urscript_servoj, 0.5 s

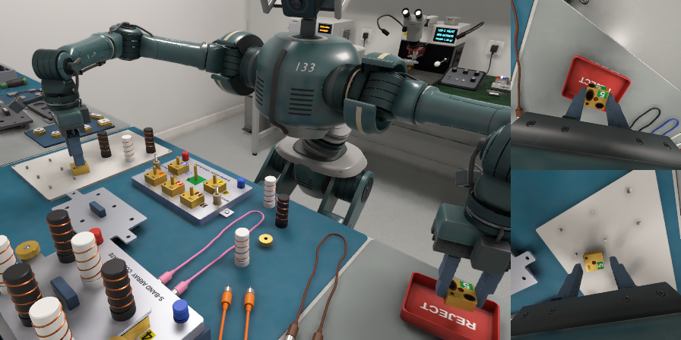R joints 105 45 -103 81 -79 90 -132, 534 -284 47, 0 0 -100, -23 -97 0, 50. L joints 123 88 -113 97 -87 100 30, 375 506 56, 0 -1 -100, -34 94 -1, 35. Torso joints 272. Base. Camera 823 506 430, -67 -56 -49, -65 76 3
servoj([1.8406, 0.7918, -1.8044, 1.4127, -1.3820, 1.5636, -2.3077]) # right
rq_move(138) # right
servoj([2.1535, 1.5277, -1.9646, 1.6994, -1.5150, 1.7523, 0.5246]) # left
rq_move(174) # left
set_torso([0.272])
set_base([0.000, 0.000, 0.0000])

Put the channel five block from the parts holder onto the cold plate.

servoj([1.8009, 0.7879, -1.8146, 1.4211, -1.4021, 1.5193, -2.2444]) # right
servoj([2.0913, 1.5522, -1.9896, 1.7321, -1.5381, 1.6668, 0.5317]) # left
rq_move(255) # left
